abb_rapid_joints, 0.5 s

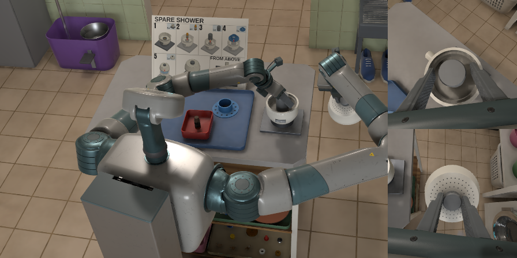R joints 95 57 -80 108 -109 88 -137, 684 -372 241, 47 -10 -88, 7 -99 15, 37. L joints 76 4 -72 80 -129 79 43, 749 -128 118, 47 -25 -85, -47 -88 0, 72. Torso joints 655. Base. Camera -765 -624 1537, 62 37 -70, 42 -90 -11
T_ROB_R: MoveAbsJ [94.8,57.1,-80.5,107.8,-109.0,88.5,-137.0], vmax, fine, tool0;
T_ROB_R: g_MoveTo 36.9;
T_ROB_L: MoveAbsJ [75.5,4.5,-72.2,80.3,-129.5,79.3,42.6], vmax, fine, tool0;
T_ROB_L: g_MoveTo 71.8;
Set_torso [655.2];
Set_base [0.0,0.0,0.0];

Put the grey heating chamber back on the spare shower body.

T_ROB_R: MoveAbsJ [94.8,57.1,-80.5,107.9,-109.0,88.5,-136.9], vmax, fine, tool0;
T_ROB_R: g_MoveTo 27.1;
T_ROB_L: MoveAbsJ [78.1,4.7,-70.9,81.3,-128.0,82.8,44.5], vmax, fine, tool0;
T_ROB_L: g_MoveTo 76.9;
Set_base [0.1,0.0,0.0];
